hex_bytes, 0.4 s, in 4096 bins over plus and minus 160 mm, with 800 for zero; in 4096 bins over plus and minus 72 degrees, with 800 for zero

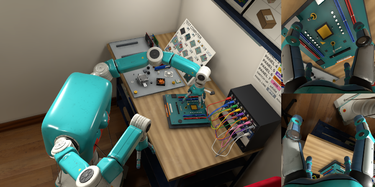R 47 1085 633, 0 100 -1, -3 1 100, 126, tips 0 -73 123, 72 0 123, 0 72 123, -72 0 123. L 394 1212 1083, -4 100 0, 30 1 -95, 126, tips 0 71 123, 72 0 123, 0 -71 123, -71 0 123. Base. Camera 1326, 4 73 68, 100 -5 0

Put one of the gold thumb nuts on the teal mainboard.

8008008008008008000008008008008008008008008008008008008007D749D7CA7FD81365F3FD8007648047148008078008DC8068E2800807800800800
